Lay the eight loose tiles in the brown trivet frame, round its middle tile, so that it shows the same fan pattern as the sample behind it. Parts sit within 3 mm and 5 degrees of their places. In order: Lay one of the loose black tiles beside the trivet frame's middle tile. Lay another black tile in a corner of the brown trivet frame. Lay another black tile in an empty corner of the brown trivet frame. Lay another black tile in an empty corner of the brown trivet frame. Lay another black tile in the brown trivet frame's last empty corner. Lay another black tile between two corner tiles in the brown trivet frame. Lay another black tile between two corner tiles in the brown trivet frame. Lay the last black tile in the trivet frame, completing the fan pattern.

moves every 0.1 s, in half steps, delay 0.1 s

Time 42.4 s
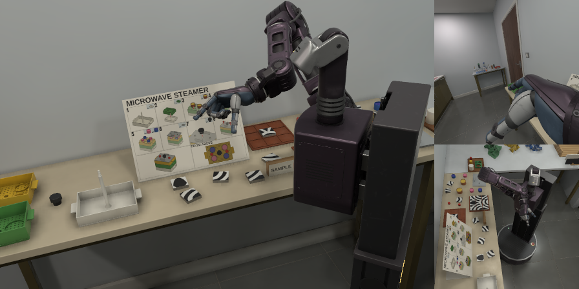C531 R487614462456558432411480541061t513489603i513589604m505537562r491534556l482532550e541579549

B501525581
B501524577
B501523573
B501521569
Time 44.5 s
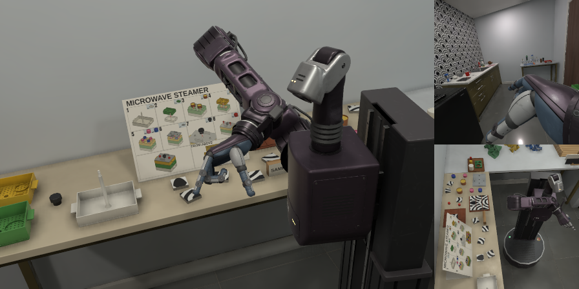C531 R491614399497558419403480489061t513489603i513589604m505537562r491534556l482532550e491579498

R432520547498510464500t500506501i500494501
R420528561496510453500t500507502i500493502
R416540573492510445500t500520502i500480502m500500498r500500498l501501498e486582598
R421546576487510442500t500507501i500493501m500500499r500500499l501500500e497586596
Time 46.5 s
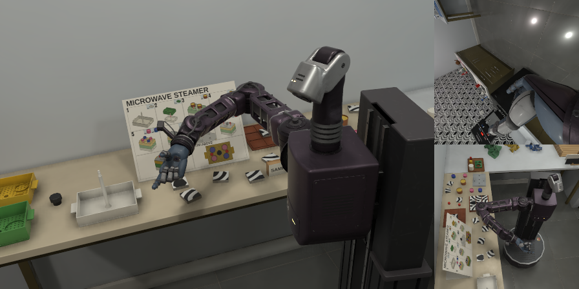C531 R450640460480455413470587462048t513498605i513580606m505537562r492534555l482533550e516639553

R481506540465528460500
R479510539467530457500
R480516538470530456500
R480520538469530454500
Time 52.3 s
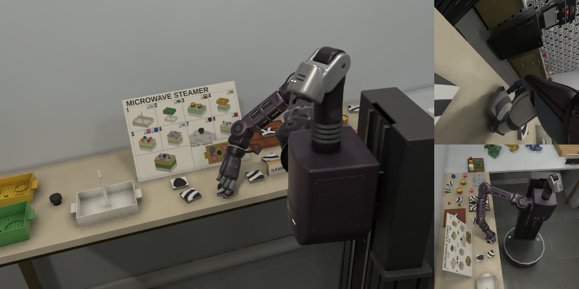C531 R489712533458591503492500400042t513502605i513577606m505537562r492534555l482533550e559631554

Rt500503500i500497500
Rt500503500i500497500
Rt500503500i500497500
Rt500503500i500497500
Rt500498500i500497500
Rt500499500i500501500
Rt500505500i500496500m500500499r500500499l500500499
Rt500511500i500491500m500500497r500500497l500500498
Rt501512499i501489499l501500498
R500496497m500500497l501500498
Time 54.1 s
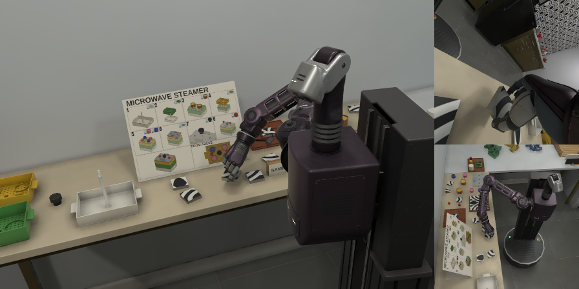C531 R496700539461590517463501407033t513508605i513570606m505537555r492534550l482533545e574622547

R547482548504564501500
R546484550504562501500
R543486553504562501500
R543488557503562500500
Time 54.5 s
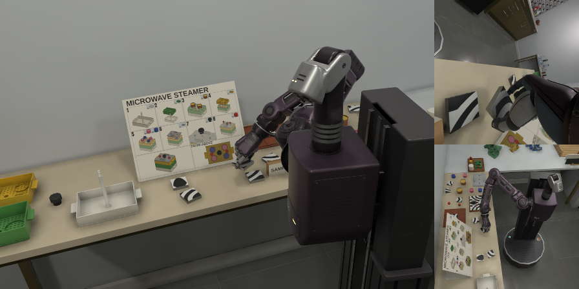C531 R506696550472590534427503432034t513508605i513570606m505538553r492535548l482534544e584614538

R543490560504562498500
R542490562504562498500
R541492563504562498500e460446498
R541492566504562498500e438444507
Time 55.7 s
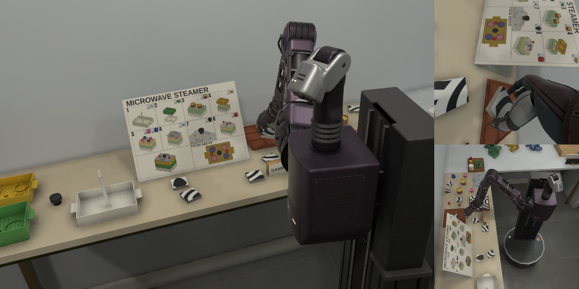C531 R534693593532587537416508554034t513508605i513570606m505538553r492535548l482534544e546590541

R538510591501564496500e403554529
R539512594501564496500e414570532
R535520592500560497500
R533524585500554497500
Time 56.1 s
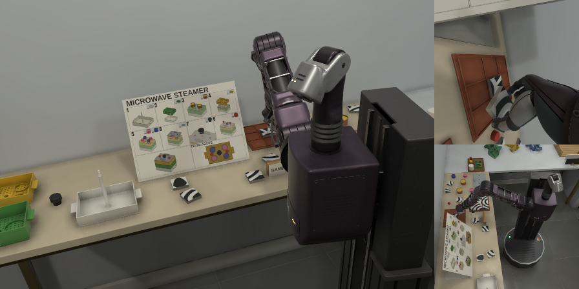C531 R542695612547586519448509585034t513508605i513570606m505538553r492535548l482534544e527600546

R525534565500542497500
R519536543501528498500
R510524520500514500500
hold
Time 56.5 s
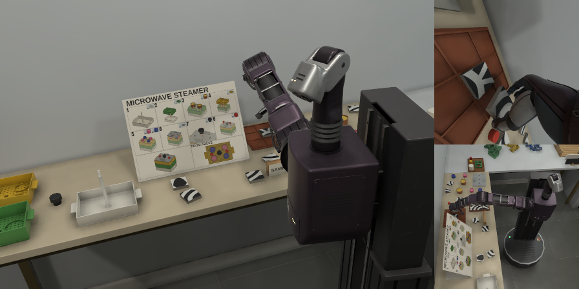C531 R548701626552586504476510596034t513508605i513570606m505538553r492535548l482534544e521617552

hold
R498498496501500498500
hold
hold
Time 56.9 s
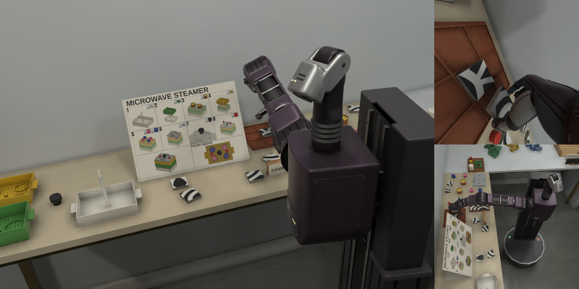C531 R548702627552586503478510597034t513508605i513570606m505538553r492535548l482534544e522619553

hold
R497508500
R493520503
R496524502501498498500
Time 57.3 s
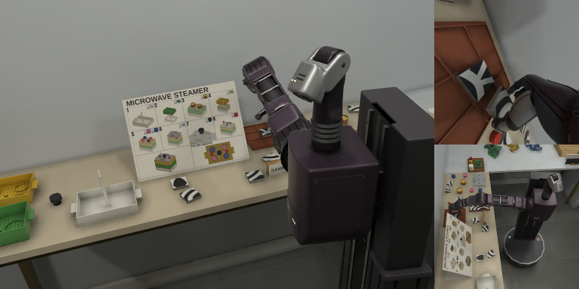C531 R548703627552585503478510597034t513508605i513570606m505538553r492535548l482534544e521619553

R498520499
R500512497
R500508497
R496504499
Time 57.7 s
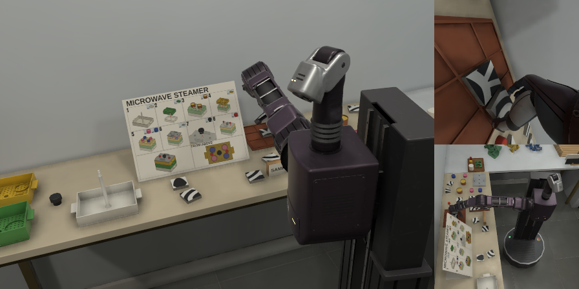C531 R548707627552585504477510597034t513508605i513570606m505538553r492535548l482534544e520624553

R493502503502500504500e510504503
R497502500510500514500
R503506495514500525500t500509500i500491500r500501499l500501499
R505506493512500521500t500504500i500498500r500501500l500500499
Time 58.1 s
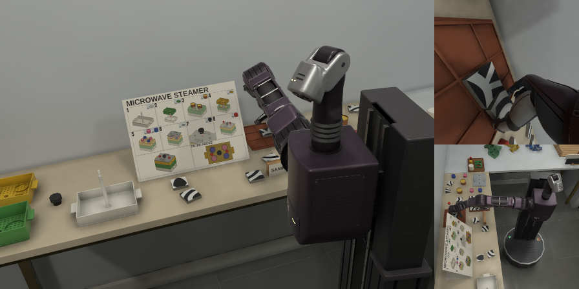C531 R547709628549587506477507597034t512507604i513570606m505538553r492535548l482534544e522624554

R503502495t501500500i500502500r500499500l500500501e503502500
Rt501497500i501504500r500499500l500499501e494508501
R500500497t501495500i501505500
Rt500490500i500509500m500499504r500500503l501499502
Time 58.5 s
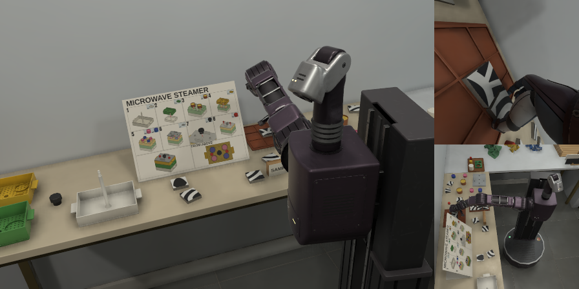C531 R548709628541591510476500597037t512506604i513573606m505538553r492534548l482534544e523623554

Rt501491500m500500505r500499503l501498503
Rt500496500i499504500m500500506r500501504l501499504
Rm500500505r500500504l500500503
R500494497m500500504l500500502
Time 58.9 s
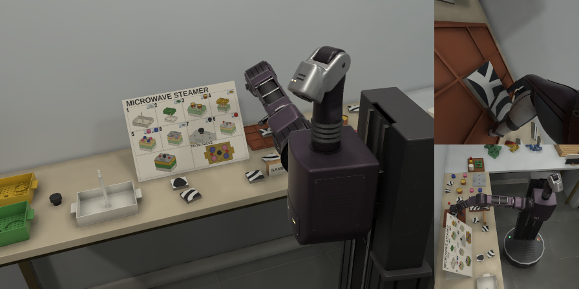C531 R548710628541591510477500597050t513496605i513581606m505537557r492534551l482533547e523623554

R500490497t500501500m500499503r500499503
Rr500500502l500500502
hold
hold
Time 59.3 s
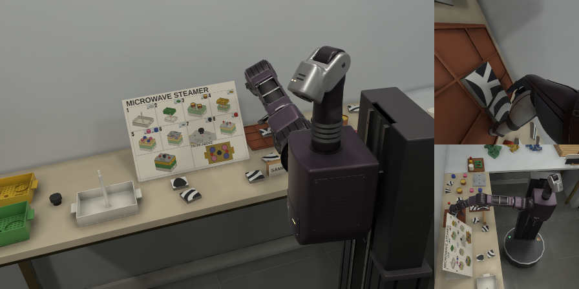C531 R548708628541591510477500597048t513498605i512581606m505536562r492534555l482533549e523622554

R498478496
R497456493502502501500
R493440475504512505500
R488440455506526512500
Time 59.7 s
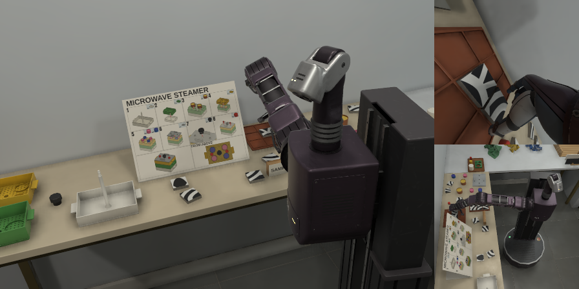C531 R547705627541591510477499597048t513498605i512581606m505536562r492534555l482533550e523619553

R480448434508540516500e420458460
R478462420509550519500e406472453
R477478412507554517500e410482451
R475486408506558519500e423484450
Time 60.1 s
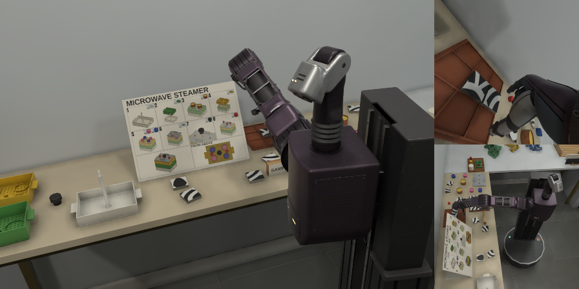C531 R544694616533594506502493600048t513498605i512581606m505536562r492534555l482533550e509610545

R476494409504558518500
R476498409504560518500
R477504408503560517500
R478510411500560514500e486470471
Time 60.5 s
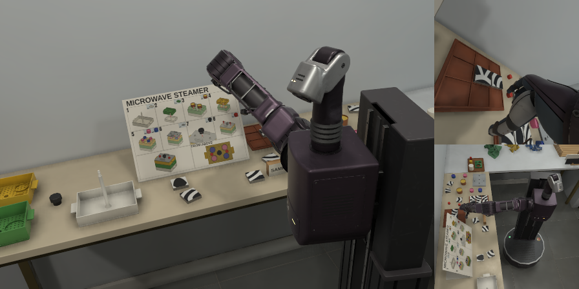C531 R539693598522598500542491590048t513498605i512581606m505536562r492534555l482533550e495606535

R478516413497558515500e503470482
R481520423496552512500e512474494
R485528438496540509500e512490504
R489532457497528505500e512502511
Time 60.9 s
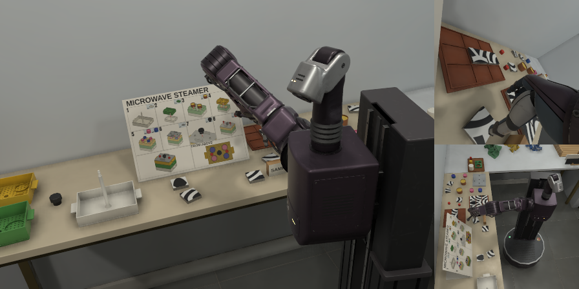C531 R535696580511599493574497567048t513498605i512581606m505536562r492534555l482533550e492601530

R495522477498516503500
R497508490
hold
hold
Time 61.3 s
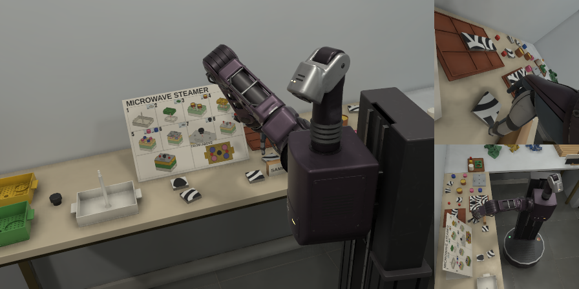C531 R533700575507599490582500557048t513498605i512581606m505536562r492534555l482533550e494601531

hold
R499514502
R498528503e500524517
R498538503e502530521
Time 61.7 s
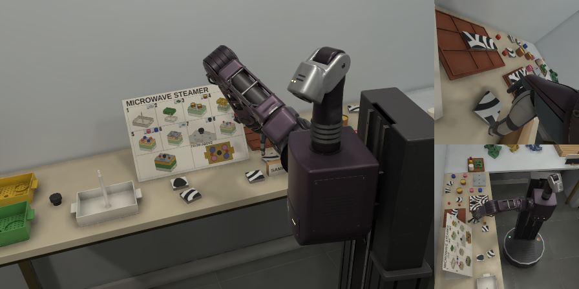C531 R533702575507599490582500557048t513498605i512581606m505536562r492534555l482533550e493602531

R498538503e500532520
R500534500e498530516
R498524499t500505500i500497500e501522513
R500516497e501514508
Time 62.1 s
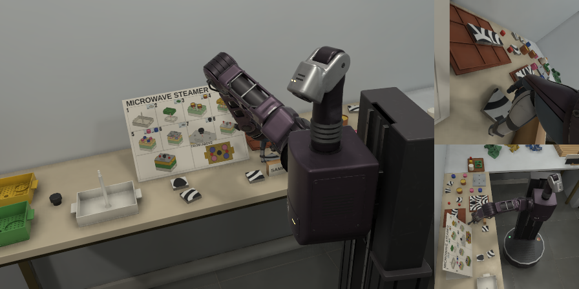C531 R532709576507599490582500557048t513498605i512581606m505536562r492534555l482533550e493608535

R501510498e503510507
R501506498t500504500i500497500e504504505
Rt500504500
Rt500504500
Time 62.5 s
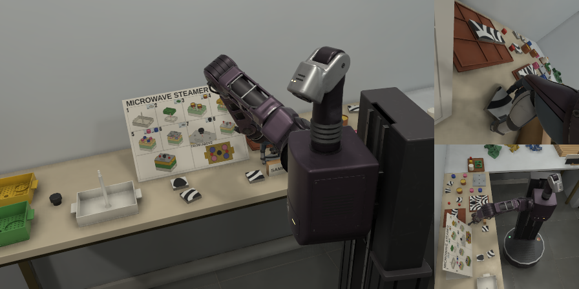C531 R532712576507599490582500557040t513504605i512577606m505536562r492534555l482533550e493610536

Rt500503500i500498500
Rt500503500i500498500
Rt500503500i500498500
Rt500498500i500498500
Ri500497500
Rt500502500i500499500
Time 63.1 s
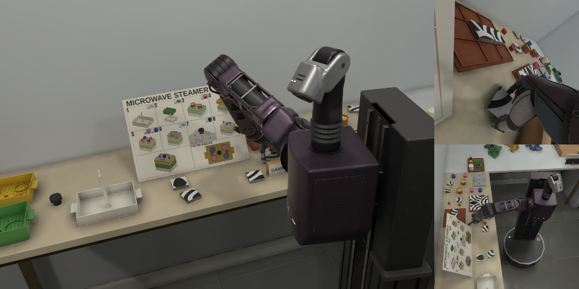C531 R532712576507599490582500557035t513507605i512574606m505536562r492534555l482533550e493610536

Rt500508500i500495500m500500499r500500499l500500499
Rt501514499i501491500m500500497r500500497l501500498
R500496497i501490500
R500478497t500512499i501488499m500500497l501500498
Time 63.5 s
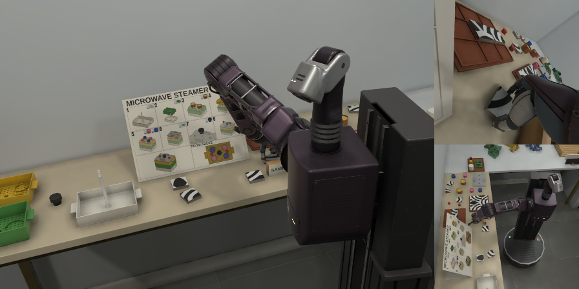C531 R532711576507599490582500557032t513509605i513573606m505536560r492534553l482533549e493610536

R498456496500498500500m500500497r500500498l501500498
R487440493500486500500r500500498
R474434491498474499500m500500497r500500498l500500498
R467446488498468499500
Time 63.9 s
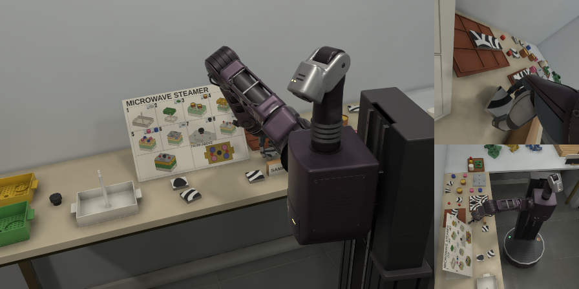C531 R531703575507599490579500562032t513509605i513572605m505536557r492534551l483533547e495603533

R465460487498468499500m500500497r499500498l500500498
R466470486498468499500e498468472
R460470484497462500500e540448489
R451466480497452500500t501512499m500501499r500501498l500501499e575432502
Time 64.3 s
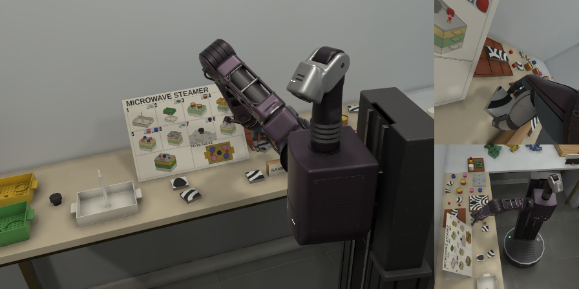C531 R523695573510599491563501578032t513509605i513572605m505536554r492534549l482533545e492595525

R443464477497442500500e591434506
R440466474498438499500e590448508
R439470471498438499500e586464510
R440472470498438499500r500501499l500501499e584474513
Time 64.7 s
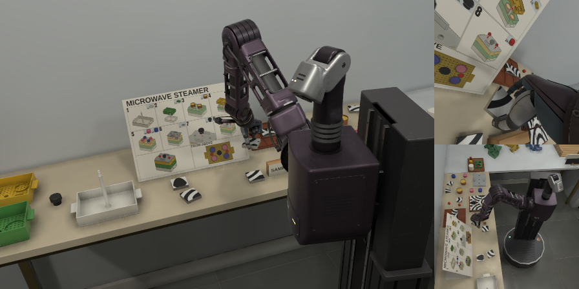C531 R512688568514599494528502596033t513509605i513572605m505537553r492535548l482534544e508583525

R442474468498438499500e582484519
R444476468497440498500e580496523
R444478465497440498500e577504526
R447480464498440499500e572512527
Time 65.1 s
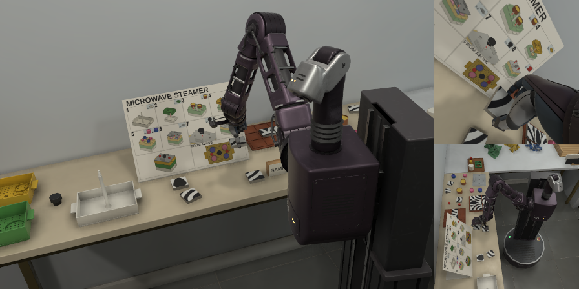C531 R500683562517599499485504599033t513509605i513572605m505537553r492535547l482535543e524579528

R446480462498440499500e567520530
R447480460498440499500e561526531
R449482458500438497500e556532532
R451484458500440497500e546534533
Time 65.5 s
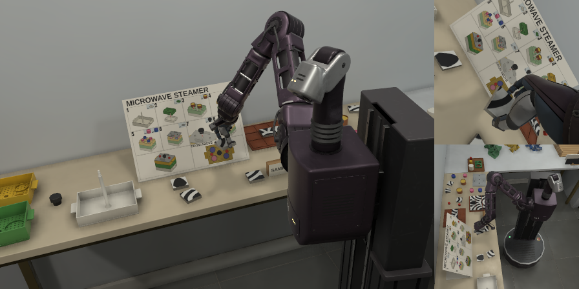C531 R490679555517598505446505584033t513509605i513572605m505537553r492535547l482535543e538582533

R451484455500440497500e528526523
R452484454500440497500e519522518
R453484452500438497500e507514510
R454484450500438497500e493502503
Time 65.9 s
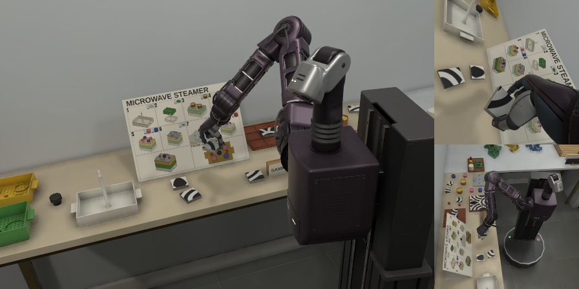C531 R480676547516598512416507554033t513509605i513572605m505537553r492535547l482535543e544587538

R456486451501438498500e482490494
R458488448501440498500e483498500
R458490445501440498500e484506506
R460490447501440498500e476500500
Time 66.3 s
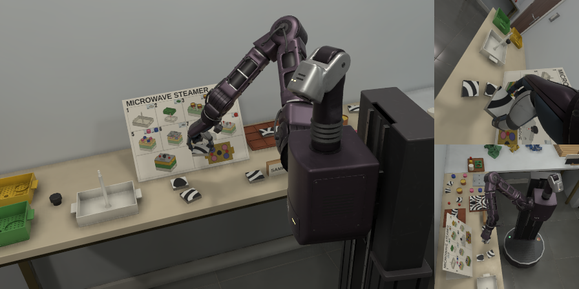C531 R471673537511598519401508514033t513509605i513572605m505537553r492535547l482535543e542587538

R460490447501440498500e473502500
R462492443503440500500e474510509
R463494442503440500500e472518512
R466496444503442500500
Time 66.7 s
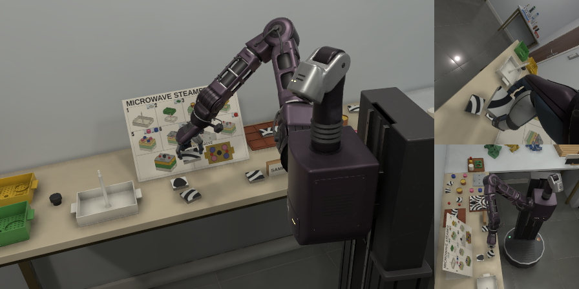C531 R463671526503597523404509472033t513509605i513572605m505537553r492535547l482535543e537588539

R470500449501448498500
R477506457503458500500
R485508472502472501500
R493506485
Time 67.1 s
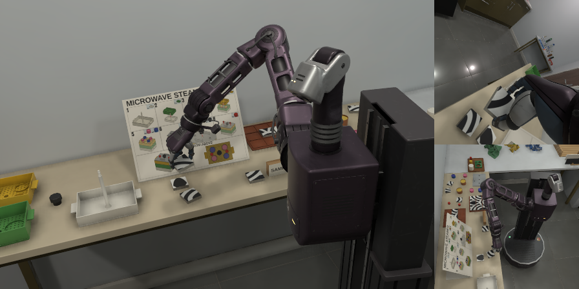C531 R457672517496597525419511443033t513509605i513572605m505537553r492535547l482535543e531593543

R499500494
hold
hold
hold
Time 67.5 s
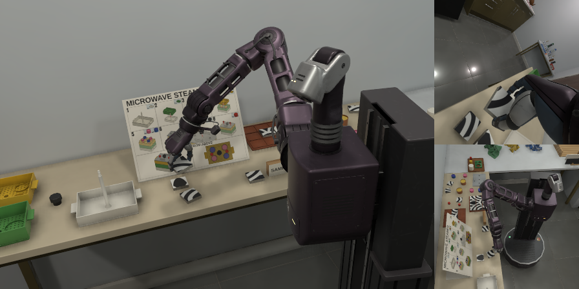C531 R456672516494597524420510440033t513509605i513572605m505537553r492535547l482535543e530595544

B496495495
B490487486
B481476476
B474467467
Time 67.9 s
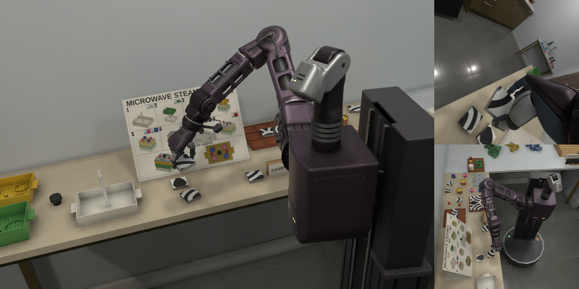C531 R460672521495597525419511442033t513509605i513572605m505537553r492535547l482535543e533595546

B467459459
B462454452
B458450448
B456448445
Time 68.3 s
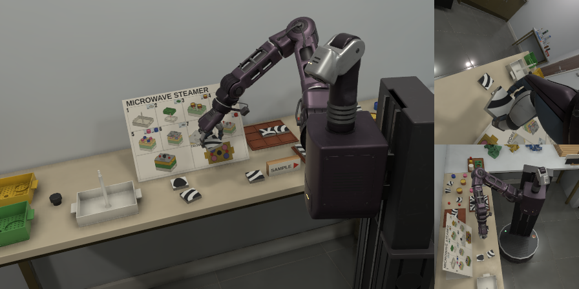C531 R484672551498597525413510453033t513509605i513572605m505537553r492535547l482535543e557595565

B456447444
B458449446
B461452450
B465457456
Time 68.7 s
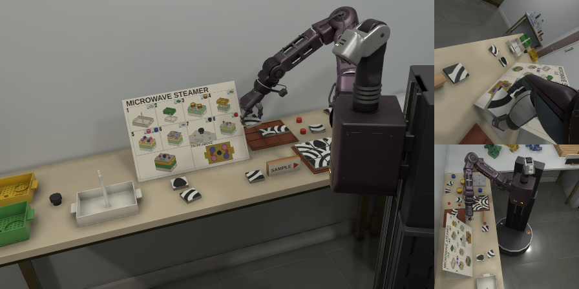C531 R520672584502597525406510467033t513509605i513572605m505537553r492535547l482535543e593595586

B470464463
B477472471
B485481480
B493491491
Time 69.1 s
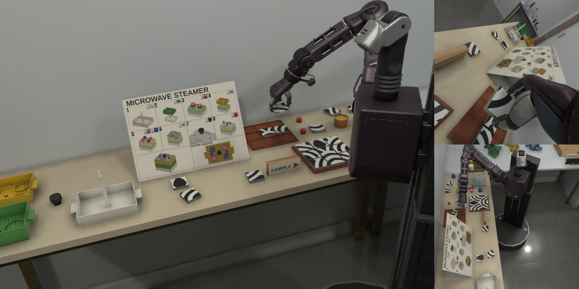C531 R546672601504597524403510477033t513509605i513572605m505537553r492535547l482535543e621595597

hold
hold
hold
hold
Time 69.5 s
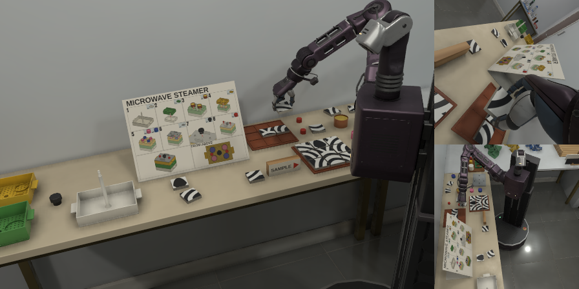C531 R547672602505597525403511477033t513509605i513572605m505537553r492535547l482535543e625595598

hold
hold
hold
R495510514493500510500
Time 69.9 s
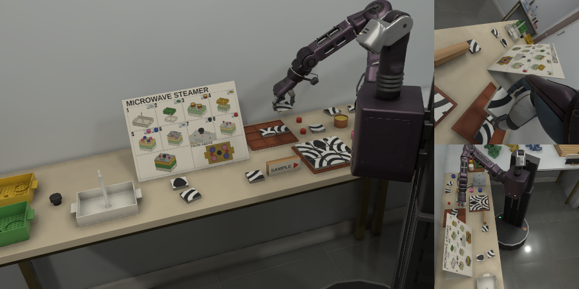C531 R547672603505597524403510477033t513509605i513572605m505537553r492535547l482535543e626595598

R491522533487500518500
R484536550483500524500
R475542556485498524500
R461552558488496521500
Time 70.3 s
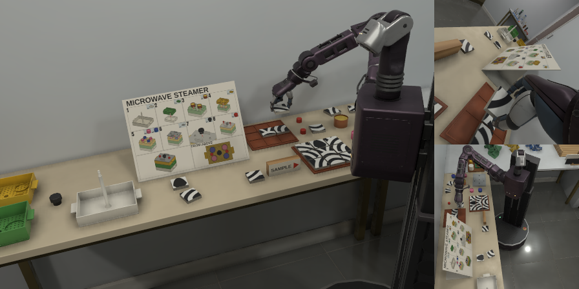C531 R545677610492599515403496477033t513509605i513572605m505537553r492535547l482535543e630607603

R449556557492492514500
R445554549495492507500
R450544543500494500500
R447540540506500495500
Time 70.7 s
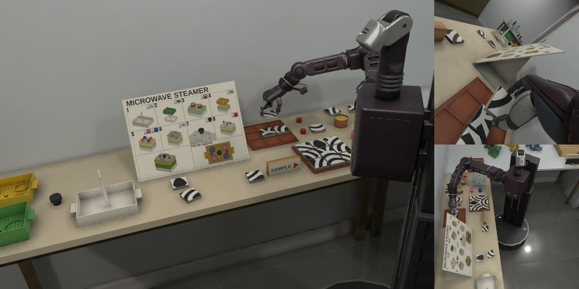C531 R535688621483598509405486472033t513509605i513572605m505537553r492535547l482535543e628635611

R439538540510502490500
R431540542516504482500
R430540543519506477500
R442534537519506477500
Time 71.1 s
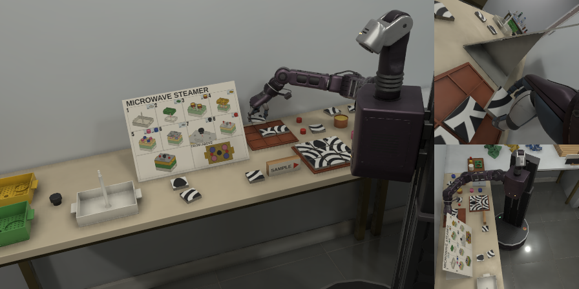C531 R523697629492599515404497473033t513509605i513572605m505537553r492535547l482535543e612661610

R457528529517506480500
R478516517511504488500
hold
hold
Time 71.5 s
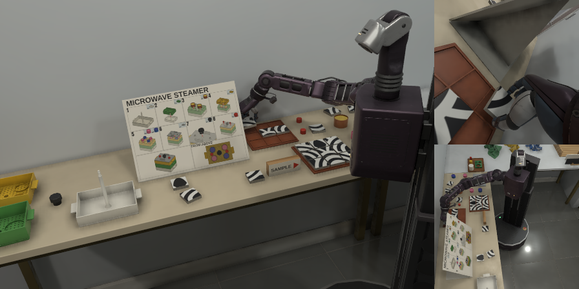C531 R515703635505597523404510475033t513509605i513572605m505537553r492535547l482535543e596665607

hold
R501498498503502500500
hold
hold
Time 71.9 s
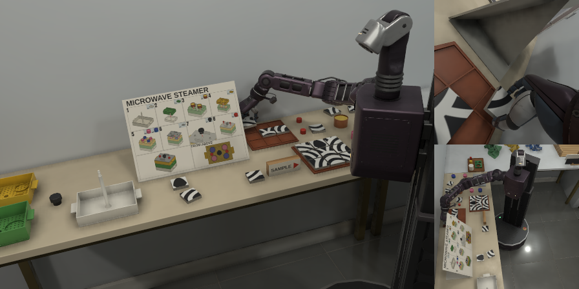C531 R515703635505597524403511476033t513509605i513572605m505537553r492535547l482535543e596665607

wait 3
R502496497
hold
R502496497
hold
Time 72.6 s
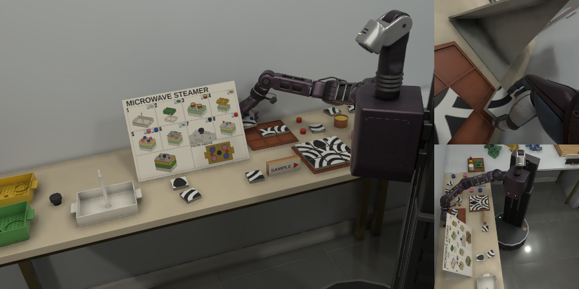C531 R515702635505597525403511477033t513509605i513572605m505537553r492535547l482535543e596665607

hold
R501508498500498500500
R501518498
R501522498
R501518498
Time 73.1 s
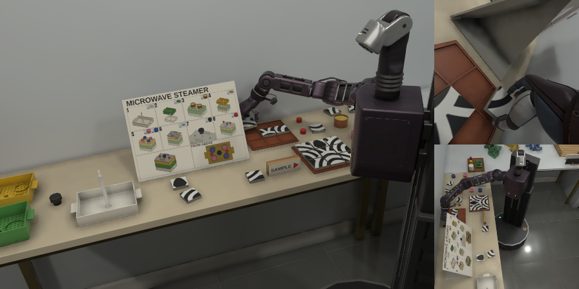C531 R516704635505597525404511476033t513509605i513572605m505537553r492535547l482535543e596666607

R501514498
R501510496
R497504493
R497500490497500500500
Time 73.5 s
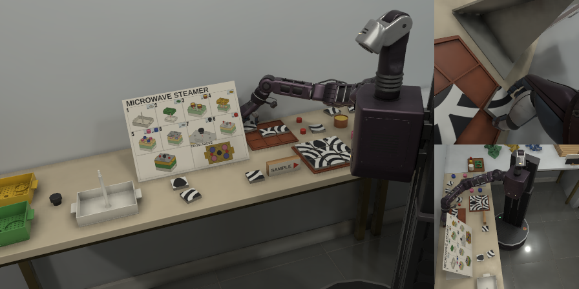C531 R516708635505597524404511476033t513509605i513572605m505537553r492535547l482535543e596667607

R500502497487500508500
R505508503475502514500t500509499i501491500r500501500
R505506503479502512500t500503500i500497500r500501500
Rt500499500i500501500r500499500
